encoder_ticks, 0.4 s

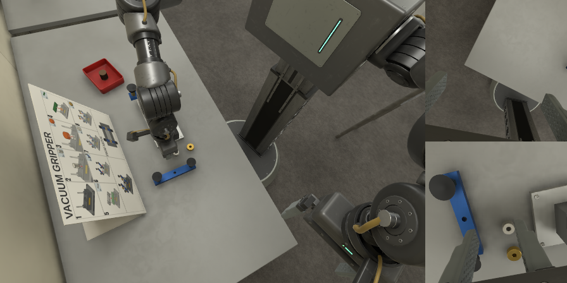R joints 87 6 -111 77 -69 2 -3, 548 -75 107, -1 0 -100, -27 -96 0, 42. L joints 138 33 -134 95 -74 37 142, 533 343 434, 0 0 -100, 0 -100 0, 110. Torso joints 842. Base. Camera 714 206 840, -38 -25 -89, -73 67 12
3037,2115,787,2923,1265,2071,2019,42,3615,2425,529,3125,1206,2470,3658,110,842,0,0,2048

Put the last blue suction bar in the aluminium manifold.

2994,2004,768,2769,1285,2087,1989,42,3615,2424,529,3125,1206,2470,3659,110,842,0,0,2048
